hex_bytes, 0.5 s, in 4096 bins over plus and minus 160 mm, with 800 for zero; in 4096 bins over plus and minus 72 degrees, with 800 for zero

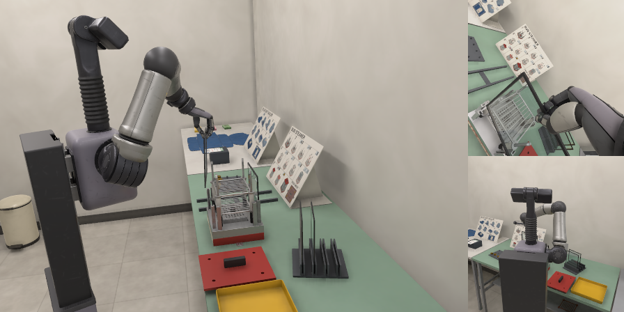R -125 333 1359, 4 100 1, 94 -4 34, 0, tips 14 35 103, 17 46 105, 3 42 105, -10 39 102. Base. Camera 1503, -2 29 96, 100 6 0

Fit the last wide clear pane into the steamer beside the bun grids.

8057FB89F800800800FFF800800800800800800800800800800800800800800800
